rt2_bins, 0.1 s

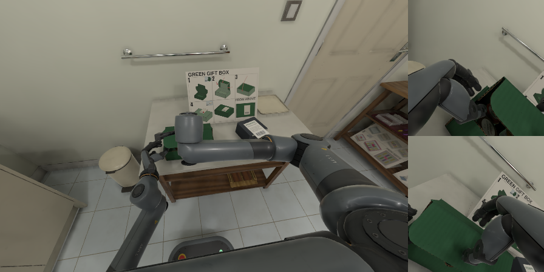R 532 5 166, 23 -1 -97, 97 -2 23, 60, tips 17 8 123, 27 85 125, 6 85 125, -13 40 66. L 518 117 103, 77 -59 -23, -61 -79 -1, 28, tips 17 -25 123, 26 -69 125, 6 -69 125, -13 -40 66. Base. Head -8 48. Camera 128 -11 579, 66 -9 -74, -14 -99 0

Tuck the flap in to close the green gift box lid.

0 128 128 128 128 128 128 101 128 128 128 128 128 128 128 128 128 128 128 128 123 139 128 128 128 126 173 128 128 128 128 127 128 128 127 128 128 128 128 128 128 128 128 128
